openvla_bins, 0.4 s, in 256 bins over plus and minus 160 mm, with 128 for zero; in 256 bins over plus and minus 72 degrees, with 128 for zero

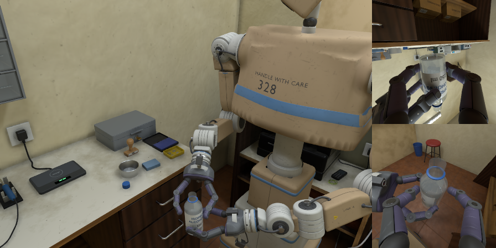R 19 245 750, -17 82 -55, -98 -10 16, 57, tips 0 -37 146, 0 36 147. L 18 280 761, -95 13 27, -20 39 -90, 38, tips 0 26 145, 0 -28 145. Camera 1431, 0 -90 -44

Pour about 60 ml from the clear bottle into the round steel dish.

128 128 128 128 128 128 93 128 129 128 128 123 128 128 128 128 128 128 128 46 128 128 128 128 128 128
